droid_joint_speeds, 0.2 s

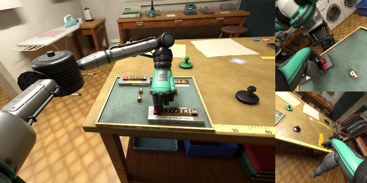R joints 142 84 -85 102 93 -101 19, 413 -419 343, 0 0 -100, 100 0 0, 96, tips 15 -12 123, 21 106 124, 4 106 125, -13 107 122, -28 104 102. L joints 96 32 -87 71 121 -110 -116, 483 145 52, -1 0 -100, 95 32 -1, 15, tips 15 -25 124, 16 -67 124, 6 -44 74, -10 -40 66, -21 -39 60. Torso joints 218. Base. Head 26 31. Camera 147 39 400, 69 38 -62, 43 -90 -7

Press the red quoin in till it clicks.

[0.00, 0.00, 0.00, 0.00, 0.00, 0.00, 0.00, 0.00, 0.000, 0.000, 0.000, 0.000, 0.000, 0.000, 0.000, 0.000, 0.000, 0.000, 0.000, 0.000, 0.000, 0.000, 0.000, 0.00, 0.00, 0.00, 0.00, 0.00, 0.00, 0.00, 0.83, 0.000, 0.000, 0.000, 0.000, 0.000, 0.000, 0.000, 0.000, 0.000, 0.000, 0.000, 0.000, 0.000, 0.000, 0.000, -0.001, 0.000, 0.000, 0.00, 0.00, 0.00]
